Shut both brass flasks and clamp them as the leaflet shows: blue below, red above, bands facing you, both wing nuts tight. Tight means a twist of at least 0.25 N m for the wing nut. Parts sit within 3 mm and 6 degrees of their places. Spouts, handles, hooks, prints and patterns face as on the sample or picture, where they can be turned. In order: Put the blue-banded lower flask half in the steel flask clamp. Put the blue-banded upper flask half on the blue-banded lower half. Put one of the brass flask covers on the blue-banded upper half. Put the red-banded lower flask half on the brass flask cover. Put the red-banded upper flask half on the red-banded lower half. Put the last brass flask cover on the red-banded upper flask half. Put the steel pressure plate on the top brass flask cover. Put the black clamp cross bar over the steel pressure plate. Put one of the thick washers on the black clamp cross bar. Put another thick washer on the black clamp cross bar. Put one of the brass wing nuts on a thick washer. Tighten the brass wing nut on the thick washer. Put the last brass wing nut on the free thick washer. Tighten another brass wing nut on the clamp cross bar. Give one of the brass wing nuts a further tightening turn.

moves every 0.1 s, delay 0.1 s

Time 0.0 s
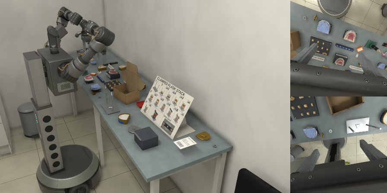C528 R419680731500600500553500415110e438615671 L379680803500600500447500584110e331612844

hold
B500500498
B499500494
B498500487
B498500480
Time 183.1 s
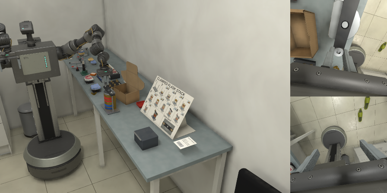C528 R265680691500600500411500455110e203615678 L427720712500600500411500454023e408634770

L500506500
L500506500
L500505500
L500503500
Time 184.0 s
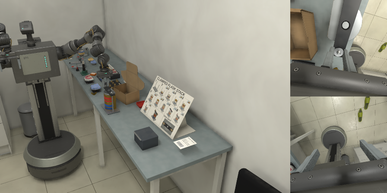C528 R265680691500600500411500455110e203615678 L427723712500600500411500454024e409635770

hold
hold
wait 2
L500487500
L498477502500498500500
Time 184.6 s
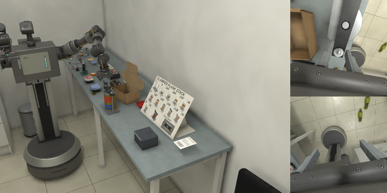C528 R265680691500600500411500455110e203615678 L427724712500600500411500454036e409635770

L488480514500487499500
L477494528501475500500
L471508538500467500500e517508540
L469517542500463500500e519515542
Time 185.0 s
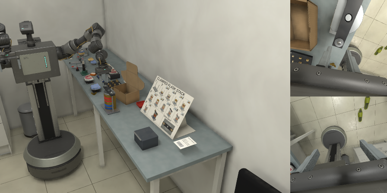C528 R264680691500600500411500455110e203615678 L422718717500600500420500440036e409632777

L468522543500462500500
L467522542500461501500e511511535
L466521541500461501500e507507531
L465522542501461501500
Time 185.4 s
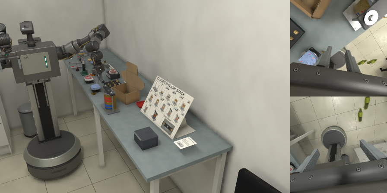C528 R265679691500600500411500455110e203615678 L410725734501600500461500408036e415637793

L468527541501464501500
L471532537500466501500
L479540528500474501500
L486544518501483500494
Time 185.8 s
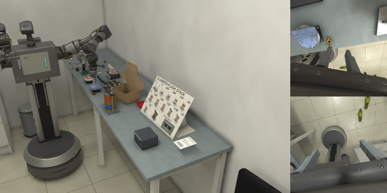C528 R265680691500600500411500455110e203615678 L397736750500600500511500401036e419643802

L492539509501492500500
L497528503
L500514500
hold
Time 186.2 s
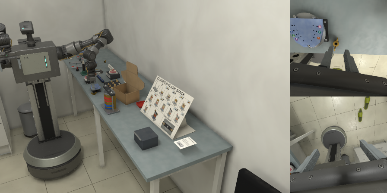C528 R265680691500600500411500455110e203615678 L393751755500600501526501404030e422650798

hold
hold
hold
hold
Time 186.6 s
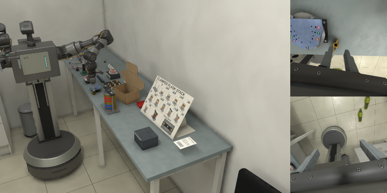C528 R265680691500600500411500455110e203615678 L393752755500600500526500403030e422651798

hold
hold
L499508503500502500500
L498516506500504500500e505514501
L499521506
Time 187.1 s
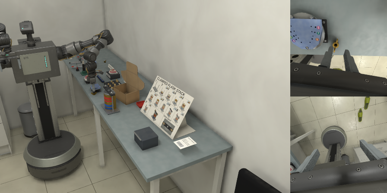C528 R265680691500600500411500455110e203615678 L393753756500600500525500403030e422652798

L500520503500502500500
L500518501
L499515500e502506493
L500509500e501502496
